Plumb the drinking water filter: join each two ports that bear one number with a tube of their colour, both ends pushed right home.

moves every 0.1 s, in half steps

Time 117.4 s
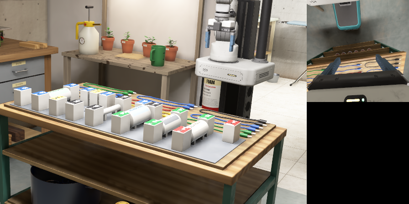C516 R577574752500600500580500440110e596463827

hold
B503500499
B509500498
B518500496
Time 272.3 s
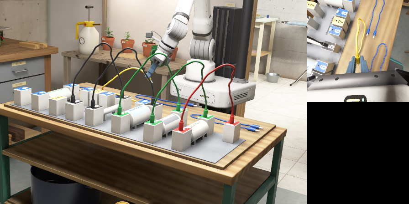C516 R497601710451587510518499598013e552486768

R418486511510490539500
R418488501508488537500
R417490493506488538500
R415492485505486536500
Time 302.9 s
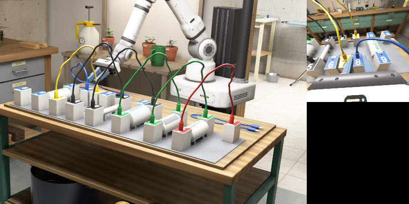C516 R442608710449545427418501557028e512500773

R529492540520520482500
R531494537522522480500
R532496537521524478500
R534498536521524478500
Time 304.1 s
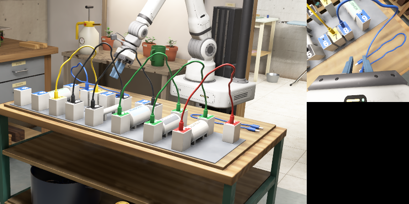C516 R463609731460589477455503589028e536486780

R535514524513518470500
R533516522513520470500
R532520520513520470500
R532522519510520468500
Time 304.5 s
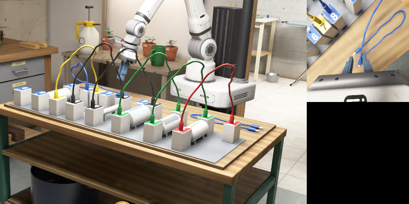C516 R470612737478597490469502595028e535487779

R527524516510518468500
R522526513510518468500
R517528508511516470500
R512530505508514475500
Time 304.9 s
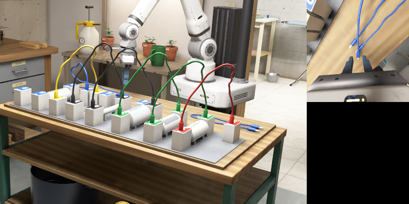C516 R475618739500600499482501598028e528491775

R509528502504510484500
R504520501502504491500
R502510501
hold
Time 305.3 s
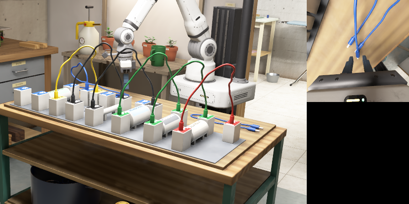C516 R476622740508600502486500599028e523493772

R500502500
hold
hold
hold
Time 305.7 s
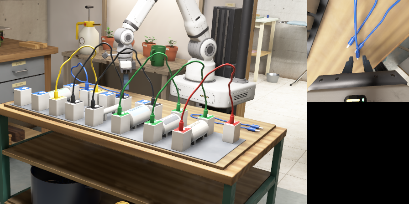C516 R476622740508600502486500599028e523494772

R500508500499504498500
R500518500501506496500
R498532499500508494500
R499542498500508494500
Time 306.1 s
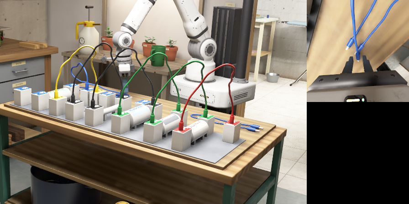C516 R476627739511599501491500600028e520496771

R500536500499506496500
R500520500
R500506500
hold
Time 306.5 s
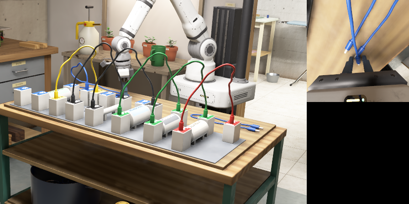C516 R476631739512599501493500600028e516498769

R500500500500500500472
hold
R501500502
hold
